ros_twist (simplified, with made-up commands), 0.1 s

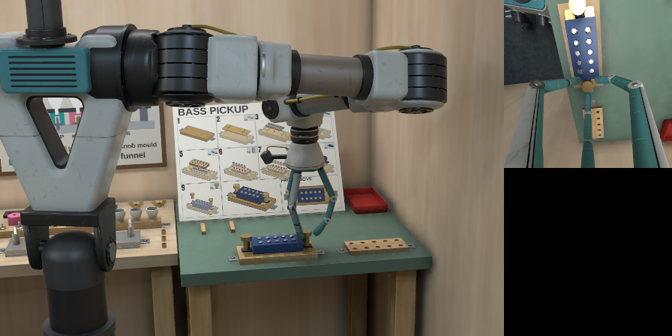R 451 -361 54, 0 0 -100, 93 -37 0, 32, tips 0 -22 199, 20 11 199, -20 11 199. Base. Camera -1154 -473 653, 95 13 -27, 13 -99 -3

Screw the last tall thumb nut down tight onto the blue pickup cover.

twist: {linear: {x: 0.000, y: 0.000, z: 0.000}, angular: {x: 0.00, y: 0.04, z: 2.05}}
gripper: {position: 0.033}
thumb: {thumb_x: 0.000, thumb_y: 0.000, thumb_z: 0.000}
index: {index_x: 0.000, index_y: 0.000, index_z: 0.000}
middle: {middle_x: 0.000, middle_y: 0.000, middle_z: 0.000}
cmd_vel: {linear: {x: 0.000, y: 0.000}, angular: {z: 0.00}}
